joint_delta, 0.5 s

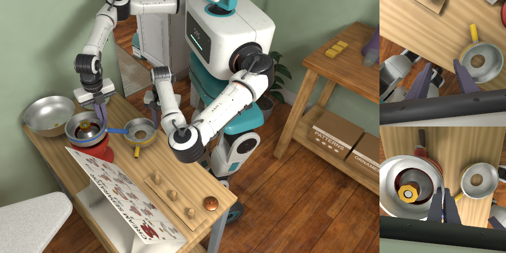R joints 96 6 -104 69 -80 80 -41, 520 -8 194, 0 0 -100, -98 -21 0, 4. L joints 73 26 -91 125 -107 92 -22, 300 59 140, 0 0 -100, 86 -51 0, 50. Torso joints 392. Base. Camera 512 805 1001, -27 -61 -74, -93 37 3

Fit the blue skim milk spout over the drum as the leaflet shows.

R479497490495485479500496 B500500500
